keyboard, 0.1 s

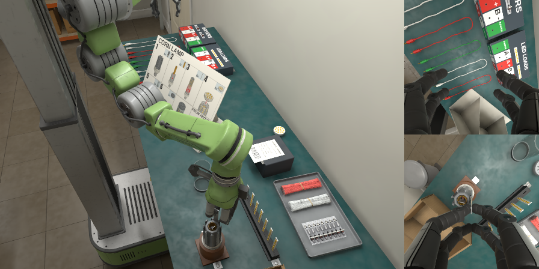R 45 681 387, -1 100 0, 45 0 89, 0, tips 18 -6 146, 18 6 147, -18 5 145, -18 -5 145. L -166 617 1378, 9 99 -4, 99 -10 -8, 80, tips 18 48 147, 18 -48 147, -18 -48 147, -18 48 147. Base. Camera 1656, -1 72 69, 100 1 0

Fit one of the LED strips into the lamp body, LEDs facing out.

R> f9 s1 thumb 0 -8 4 index 0 13 7 middle 0 11 6 ring 0 -11 6
